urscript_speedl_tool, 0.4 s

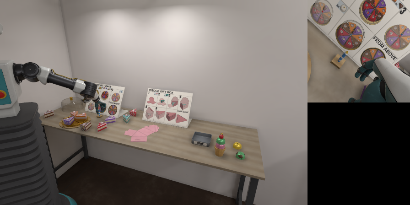R -489 695 1569, -1 99 -10, 35 10 93, 46, tips 15 16 124, 24 78 125, 7 77 125, -10 41 66, -22 39 60. Base. Camera 789, 0 36 93, 100 1 0

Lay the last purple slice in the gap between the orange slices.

speedl(in_tool([-0.200, 0.074, -0.034, 0.40, 0.23, 0.85]), a=5)
rq_move(132)
set_thumb([0.000, 0.000, 0.000])
set_index([0.000, 0.000, 0.000])
set_middle([0.000, 0.000, 0.000])
set_ring([0.000, 0.000, 0.000])
set_little([0.000, 0.000, 0.000])
set_base([0.000, 0.000, 0.000])
